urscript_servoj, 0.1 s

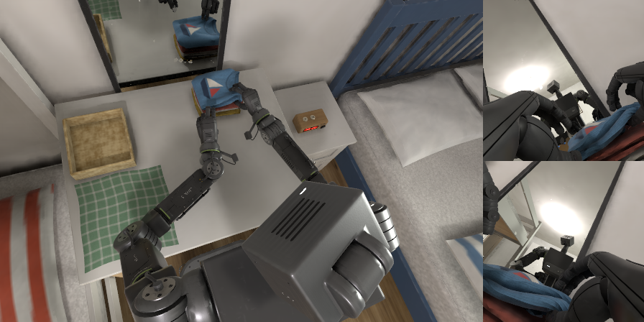R joints 16 22 -21 83 20 5 16, 649 -164 891, 79 37 -50, 53 1 85, 26, tips 12 20 104, 20 58 105, 5 59 105, -8 35 52, -18 33 48. L joints 33 14 -69 88 -64 -50 108, 581 -59 900, 81 -32 -50, -53 -1 -85, 28, tips 13 -19 105, 20 -60 105, 5 -60 105, -8 -34 55, -18 -32 50. Torso joints 724. Base. Camera 99 155 1748, 32 -27 -91, -36 -92 15
servoj([0.2875, 0.3801, -0.3728, 1.4546, 0.3503, 0.0835, 0.2857]) # right
rq_move(172) # right
set_thumb([0.012, 0.020, 0.104]) # right
set_index([0.020, 0.058, 0.105]) # right
set_middle([0.005, 0.059, 0.105]) # right
set_ring([-0.008, 0.035, 0.052]) # right
set_little([-0.018, 0.033, 0.048]) # right
servoj([0.5734, 0.2498, -1.1977, 1.5406, -1.1230, -0.8687, 1.8780]) # left
rq_move(166) # left
set_thumb([0.013, -0.019, 0.105]) # left
set_index([0.020, -0.060, 0.105]) # left
set_middle([0.005, -0.060, 0.105]) # left
set_ring([-0.008, -0.034, 0.055]) # left
set_little([-0.018, -0.032, 0.050]) # left
set_torso([0.724])
set_base([0.000, 0.000, 0.0000])

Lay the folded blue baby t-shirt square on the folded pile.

servoj([0.2826, 0.3817, -0.3671, 1.4698, 0.3504, 0.0728, 0.2849]) # right
rq_move(162) # right
set_thumb([0.013, 0.018, 0.105]) # right
set_index([0.020, 0.060, 0.105]) # right
set_middle([0.005, 0.061, 0.105]) # right
set_ring([-0.008, 0.035, 0.054]) # right
set_little([-0.018, 0.033, 0.050]) # right
rq_move(165) # left
set_thumb([0.013, -0.018, 0.105]) # left
set_little([-0.017, -0.033, 0.050]) # left
